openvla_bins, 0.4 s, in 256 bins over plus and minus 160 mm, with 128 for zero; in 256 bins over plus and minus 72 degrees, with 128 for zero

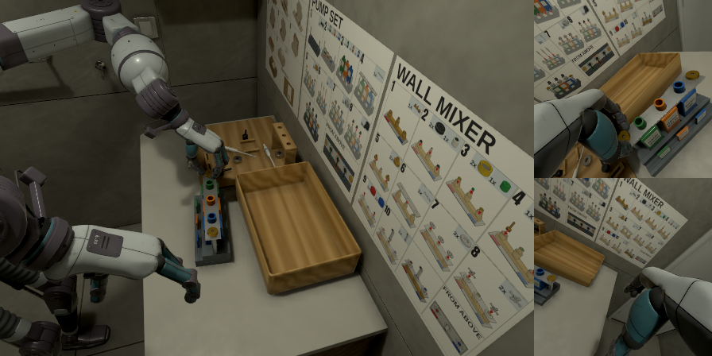R -195 178 533, -2 72 69, 99 -7 9, 119, tips 21 -14 152, 30 130 154, 6 130 154. L -179 -23 1010, -4 73 68, -100 -6 1, 21, tips 21 -38 154, 34 -79 155, 9 -79 156. Camera 1711, 2 -72 -69

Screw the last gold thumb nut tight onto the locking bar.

128 128 128 128 128 128 255 128 128 128 128 128 128 128 128 128 128 129 128 131 69 73 44 128 128 127 127 127 128 128 129 127
